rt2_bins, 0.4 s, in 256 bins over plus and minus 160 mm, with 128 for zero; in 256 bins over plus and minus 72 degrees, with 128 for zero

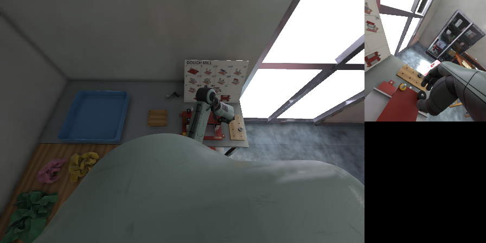R 382 -373 963, 0 -1 -100, -43 -90 0, 37, tips 19 28 149, 31 84 150, 8 84 150, -13 49 80. Base. Camera 90 -22 1699, 43 -15 -89, -34 -94 0

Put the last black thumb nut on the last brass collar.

0 110 87 128 129 128 163 174 128 128 128 128 128 128 128 128 128 128 128 128 128 128 128
